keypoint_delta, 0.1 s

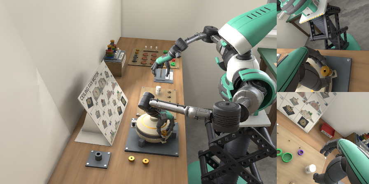R 163 776 1489, 0 100 -1, -100 0 9, 56, tips 15 11 124, 24 82 125, 7 82 126, -10 40 66, -21 39 60. L 147 822 1000, 0 100 -1, -83 0 -56, 34, tips 15 -22 125, 23 -71 125, 6 -71 125, -10 -40 66, -22 -40 59. Base. Camera 926, 2 52 85, 100 -3 0

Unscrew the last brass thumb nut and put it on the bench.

R500500500505499500496499501t500500500i500500500r500500499l500500500 L500500501486501522513501474t501500500i500500500m500499499r500500499l501500500 B500500500
